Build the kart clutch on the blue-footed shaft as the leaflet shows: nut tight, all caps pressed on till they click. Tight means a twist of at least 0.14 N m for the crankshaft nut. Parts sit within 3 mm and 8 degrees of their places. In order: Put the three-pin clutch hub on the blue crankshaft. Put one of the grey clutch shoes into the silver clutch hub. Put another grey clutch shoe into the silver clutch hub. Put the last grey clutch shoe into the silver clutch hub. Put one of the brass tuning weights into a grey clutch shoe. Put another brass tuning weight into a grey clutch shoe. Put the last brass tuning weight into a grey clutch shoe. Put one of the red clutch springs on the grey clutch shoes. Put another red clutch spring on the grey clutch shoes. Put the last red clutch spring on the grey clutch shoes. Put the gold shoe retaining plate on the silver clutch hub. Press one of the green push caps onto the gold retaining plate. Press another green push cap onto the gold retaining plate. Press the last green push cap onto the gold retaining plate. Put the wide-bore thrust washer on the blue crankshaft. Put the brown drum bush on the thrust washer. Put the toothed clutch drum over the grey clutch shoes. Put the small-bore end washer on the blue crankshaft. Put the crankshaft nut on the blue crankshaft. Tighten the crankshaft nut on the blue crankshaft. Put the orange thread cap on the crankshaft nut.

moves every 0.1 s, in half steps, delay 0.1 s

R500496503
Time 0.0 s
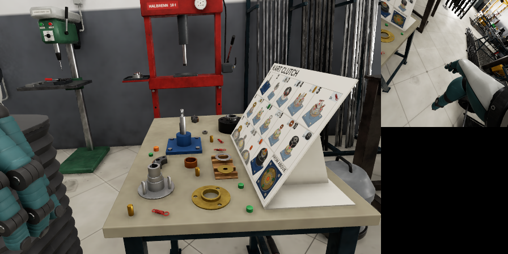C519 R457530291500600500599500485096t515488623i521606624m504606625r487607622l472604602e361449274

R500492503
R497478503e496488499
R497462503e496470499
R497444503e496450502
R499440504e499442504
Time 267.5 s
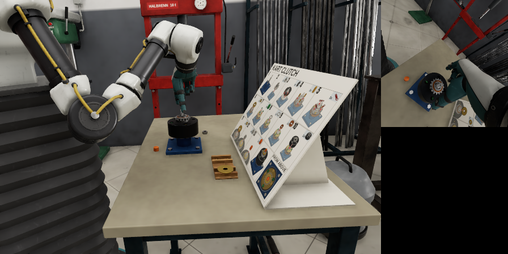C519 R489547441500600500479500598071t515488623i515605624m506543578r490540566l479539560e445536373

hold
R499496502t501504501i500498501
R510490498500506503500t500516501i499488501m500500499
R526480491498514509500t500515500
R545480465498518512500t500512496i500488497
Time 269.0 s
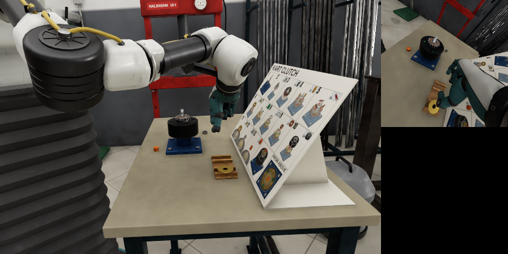C519 R515560402484599501502500600033t516514609i516580609m506544574r490540566l479539560e457506337

R529566441499504502500
R522558456499504502500
R512548473
R503530490
hold
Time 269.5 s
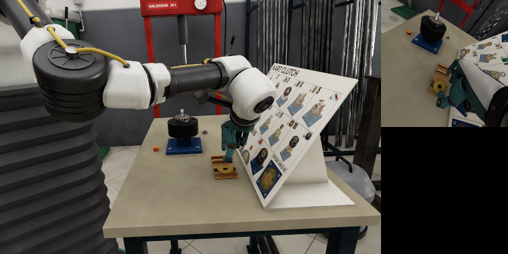C519 R520573392482598501505500600032t516514609i516580609m506544574r490540566l479539560e456512341

hold
hold
R497518500
R500536500
R499546502
R499538502
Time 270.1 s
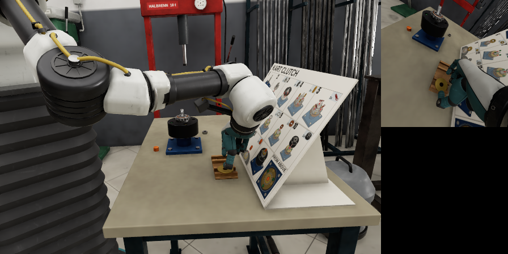C519 R520578392482598501505500600032t516514609i516580609m506544574r490540566l479539560e456515345

R499522502
hold
hold
hold
Rt501505497i501494498
hold
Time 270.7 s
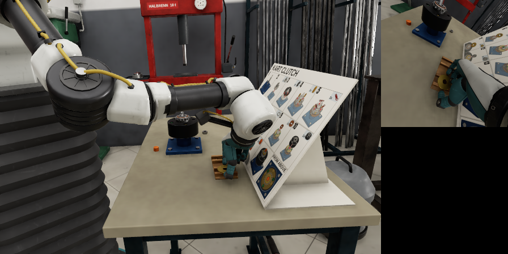C519 R520582392482598501505500600032t516515609i516580609m506544574r490540566l479539560e455517347

hold
Rt500505499i500495500
Rt500504500i500495500
Ri500495500
R496498502t500500499i500498499l500500499
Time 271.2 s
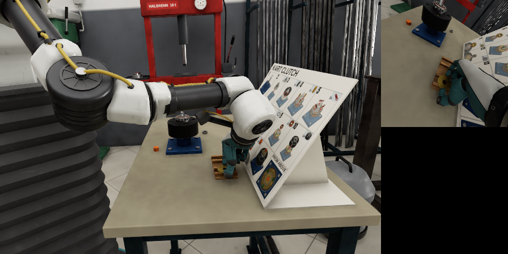C519 R520582392483598501505500600023t516520607i517573608m506544574r490540566l479539560e455517347

Rt500503499i500497499m500500497r500500498l500500498
Rt501506498i501495498r500500497l501500497
Rm500500497
R499498502t501507498i501493498m500500497r500500497l501501497
Rm500500497r500500497
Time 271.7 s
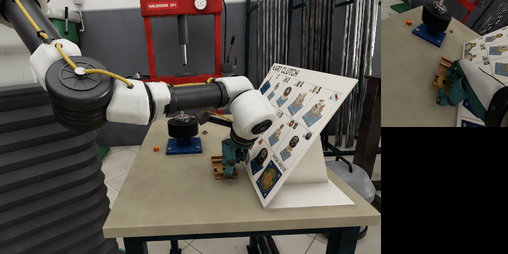C519 R520582392483598501505500600023t517520607i517572607m506544571r490540563l479539557e455517346

Rm500500497l500500498
Rm500500497r500500497l500500498
R499492502
R499480502m500500497r499500497l500501498
R499462502
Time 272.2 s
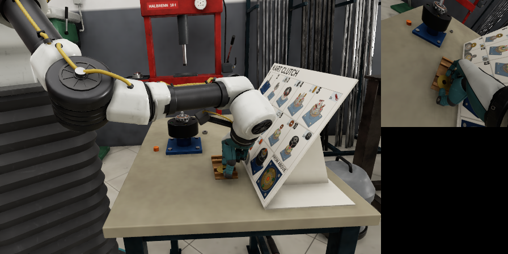C519 R520582392482598501505500600023t517520607i517572607m506544566r491540559l479540554e455517346

R499442502m500500497r500501498l500501498
R499426502
R497414500
R497416500m500501499r499501499l500501499
R499428502
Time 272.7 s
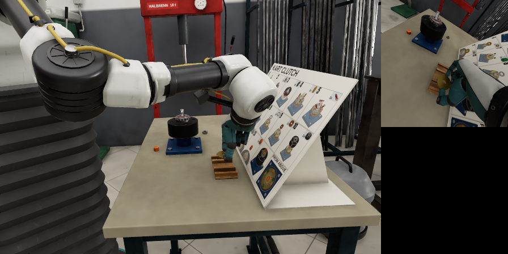C519 R520567392483599500505500600022t517520607i517572608m506544563r490541557l478541551e457506337

R499452502
R499474502r500501499
hold
hold
hold
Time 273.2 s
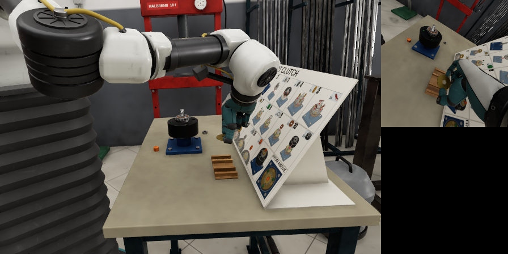C519 R520559392483598501505500600023t517520607i517572608m506545562r490543555l478542551e458501334

B500502499
B501508494
B503516487
B504525480
B505534474
B507543468
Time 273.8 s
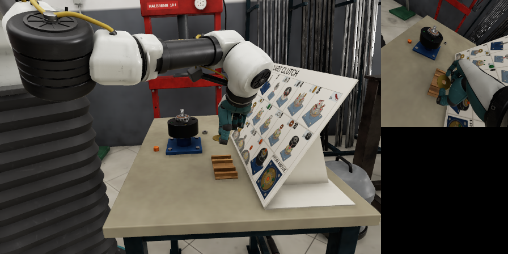C519 R515559393482598502509500600023t517520607i517572608m506545562r490543555l478542551e449501338

B509551462
B509556458
B510561453
B512565450
B513569447
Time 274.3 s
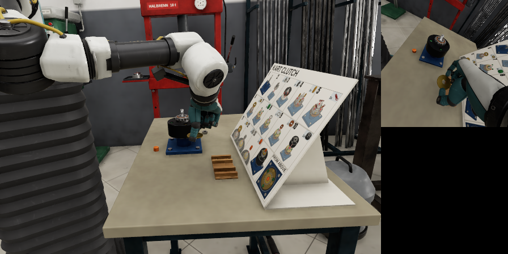C519 R496559399483598504523500597023t517520607i517572608m506545562r490543555l478542551e423501356

B513572445
B513573444
B514573444
B514572444
B513570446
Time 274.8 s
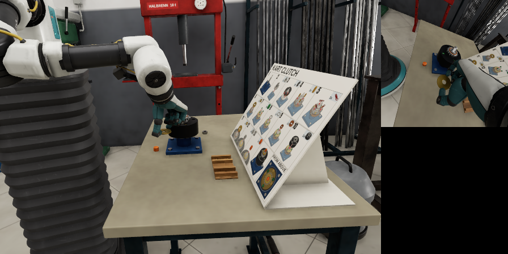C519 R472559412484598508544500590023t517520607i517572608m506545562r490543555l478542551e393501383

B512566450
B511561454
B510556457
B508549462
B507542467
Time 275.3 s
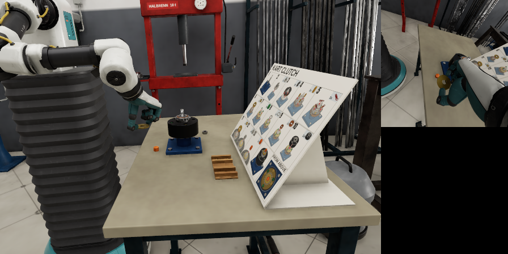C519 R458559424486598510557500582023t517520607i517572608m506545562r490543555l478542551e374501410

B505535473
B504526480
B502517487
B501508494
hold
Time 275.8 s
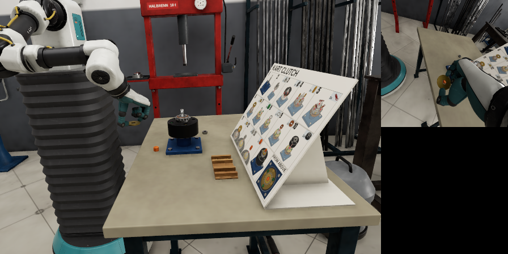C519 R451559431486598511563500578023t517520607i517572608m506545562r490543555l478542551e367501421

hold
hold
hold
hold
R512476508500504500500
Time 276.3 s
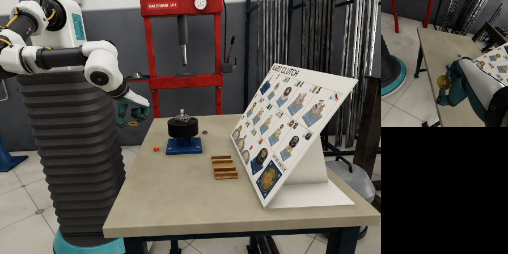C519 R451559431486598511563500577023t517520607i517572608m506545562r490543555l478542551e367501421

R526456509500508500500
R547434513500510500500
R560428519500514500500
R580438526500520500500
R598458530498526499500
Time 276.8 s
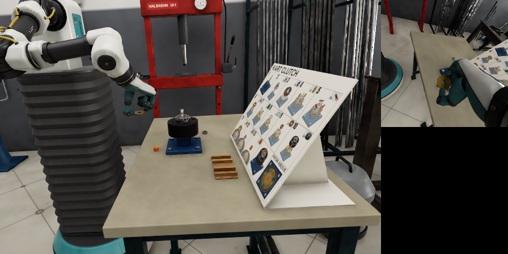C519 R460547433487598512569500572023t517520607i517572608m506545562r490543555l478542551e375504424

R608480534500528500500
R609494532498528499500
R598506530497524500500
R582514527497520500500
R553522518498514499500
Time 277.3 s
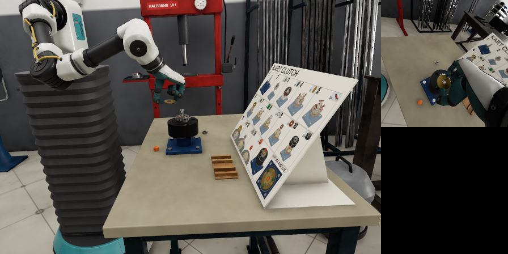C519 R485545440490598514583500556023t517521607i517572608m506545562r490543555l478542551e399515443

R526526509498508499500
R504520501
hold
hold
hold
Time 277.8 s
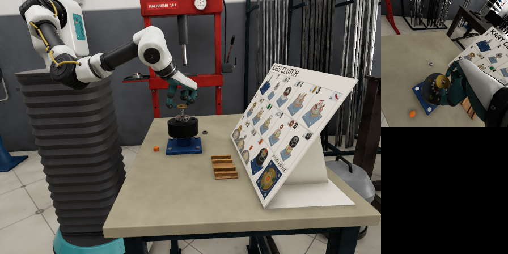C519 R490549441491598515586500552022t517521606i517571607m506545562r490543555l478542551e402516447

hold
hold
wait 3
R497500497
R498504493498500499500
R498508493
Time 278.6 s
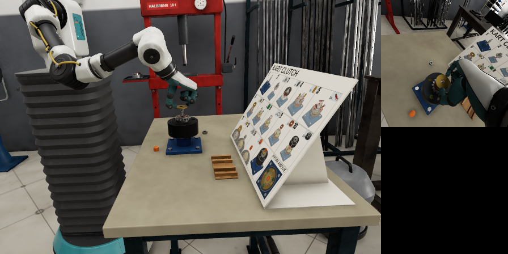C519 R490550441491599514586500552022t517521607i517571607m506545562r490543555l478542551e402516447

R497506497
R496504502
hold
R497500503
hold
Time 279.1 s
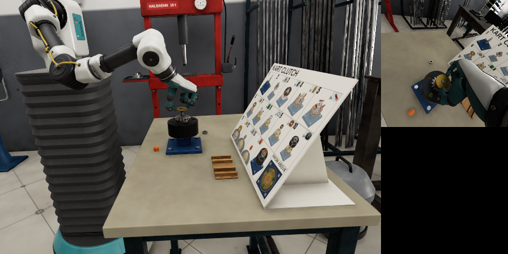C519 R490551440491599514586500552021t517522606i517571607m506545562r490543555l478542551e401516447

hold
R499500504
R502500504
R499500504t498506498i501493498r500501500
R496498505
R495496503
R493496502
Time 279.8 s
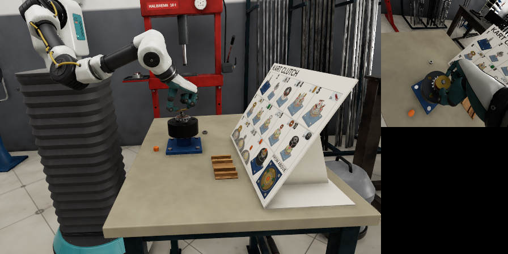C519 R490552440491599514586500552021t515522606i517572608m506545562r490543556l478542551e401516447

R494496500
R496496499
Rt502505499
R498496499
hold
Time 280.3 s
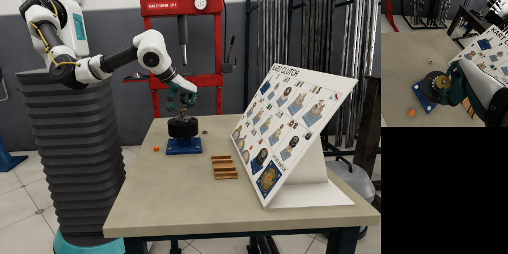C519 R490552440491599514586500552021t516522606i517572608m506545562r490543556l478542551e401516447

R500496500
R500496503
R499496504
hold
R496496502
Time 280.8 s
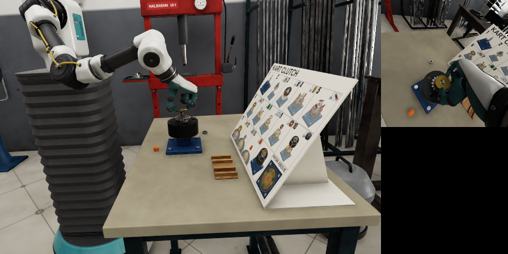C519 R491552440491599514586500552021t517522607i517571608m506545562r490543556l478542551e402516447

hold
hold
R496506502
R496516502
R495522503
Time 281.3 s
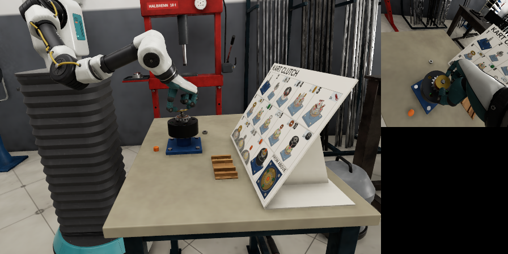C519 R491553440491599514586500552021t517522607i517571608m506545562r490543556l478542551e401516447

R495516503
hold
hold
R497498503
hold
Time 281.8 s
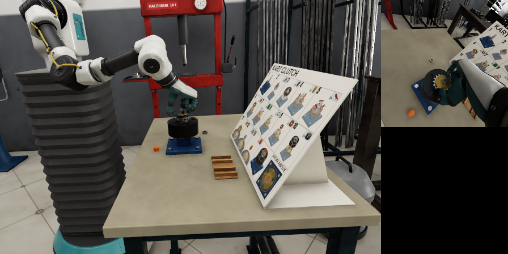C519 R490556440491599514586500552021t517522607i517571608m506545562r490543556l478542551e401517448

hold
hold
Rt500503499i501496499
Rt500499500i500500501
Rt500498500i500502500
Rt499495500i499505499
